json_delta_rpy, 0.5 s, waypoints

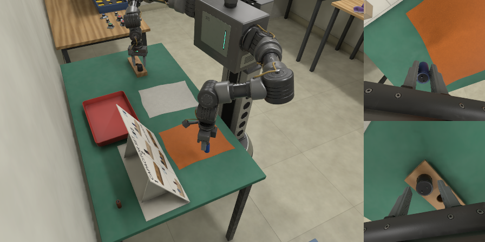R 387 -396 72, 0 1 -100, 77 -64 0, 55. L 483 391 123, 0 0 -100, -77 -64 0, 24. Base. Camera 991 950 1032, -40 -58 -71, -82 57 0

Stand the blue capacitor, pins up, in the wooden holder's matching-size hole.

{"right": {"position": {"x": -0.2, "y": -0.3, "z": 35.6}, "rotation": {"roll": -0.7, "pitch": -0.1, "yaw": -0.1}}, "left": {"position": {"x": 43.8, "y": -150.2, "z": 1.4}, "grip": 0.00}, "base": {"forward": -0.3, "left": 0.0, "turn_left": 0.0}}
